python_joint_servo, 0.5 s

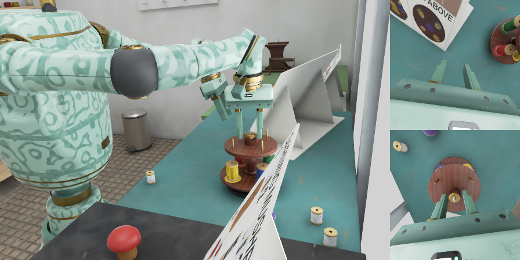R joints 95 17 -89 68 122 -108 -1, 584 -99 153, 0 1 -100, -100 7 0, 36. L joints 71 33 -66 108 92 -113 -92, 521 120 132, 32 -9 -94, -26 -97 0, 40. Torso joints 306. Base. Camera 555 -850 472, -13 92 -37, 99 11 -9
right.servo_j([1.660, 0.296, -1.549, 1.179, 2.127, -1.882, -0.016])
right.gripper.move(0.036)
left.servo_j([1.231, 0.574, -1.148, 1.891, 1.598, -1.968, -1.610])
left.gripper.move(0.040)
torso.move(0.306)
base.move(0.000, 0.000, 0.000)

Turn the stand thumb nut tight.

right.servo_j([1.675, 0.299, -1.579, 1.185, 2.134, -1.857, 0.084])
right.gripper.move(0.016)
left.servo_j([1.230, 0.574, -1.148, 1.891, 1.597, -1.968, -1.610])
